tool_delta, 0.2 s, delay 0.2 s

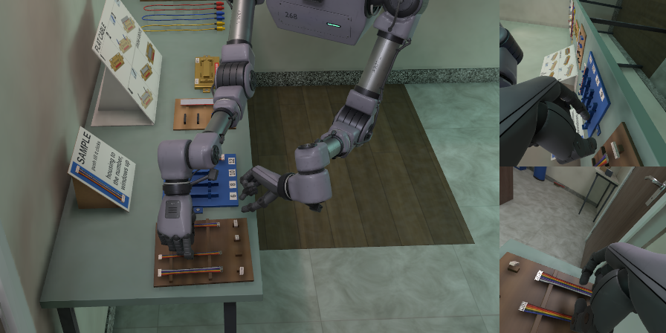R -130 1088 1055, 13 99 2, -11 3 -99, 10, tips 16 29 108, 22 64 110, 5 44 74, -11 40 66, -27 38 59. L -6 1080 1214, -74 67 -7, 22 15 -96, 15, tips 15 -26 124, 22 -68 126, 5 -43 75, -11 -40 66, -27 -37 59. Base. Camera 1146, 0 62 78, 100 -1 0

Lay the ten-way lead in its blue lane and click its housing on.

R500498501500500500501t500500500i500500500m500500500r500500500l500500499 L501498500500500500501t500500500i500500499m500500500l500500500 B529504512
